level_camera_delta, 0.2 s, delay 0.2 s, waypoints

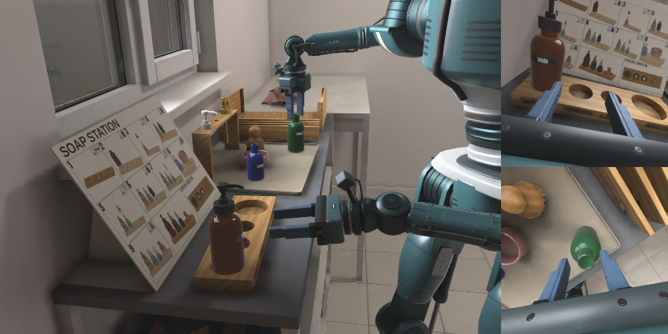R 127 347 1406, 0 100 0, 63 0 77, 44. L 34 399 767, -98 13 17, 16 -1 99, 64. Base. Camera 1315, -2 35 94, 100 5 0

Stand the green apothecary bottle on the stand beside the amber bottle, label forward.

R500514500501498500500 L500500500500499500500 B500500500
